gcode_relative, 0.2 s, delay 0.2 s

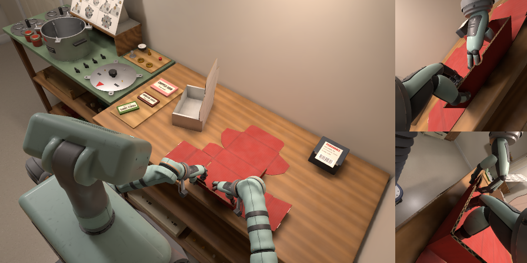R 444 -42 13, 14 2 -99, -5 100 1, 78, tips 11 -5 105, 18 85 105, 3 84 105. L 416 59 51, 17 -4 -98, -96 23 -17, 15, tips 12 -24 103, 17 -50 104, 4 -53 104. Base. Camera -64 -301 1005, 52 42 -75, 65 -76 4

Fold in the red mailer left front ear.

T1 G91 G1 X0.0 Y0.0 Z0.0 A0.0 B0.0 C0.0 S62.3
T1 M100 (thumb) 0.0 -1.0 0.0
T1 M100 (middle) 0.0 1.8 -0.8
T2 G91 G1 X1.1 Y0.2 Z0.9 A0.0 B0.0 C0.0 S14.6
T2 M100 (thumb) -0.8 4.6 0.4
T2 M100 (index) 0.0 -1.3 -0.1
T2 M100 (middle) 0.0 -1.0 0.0
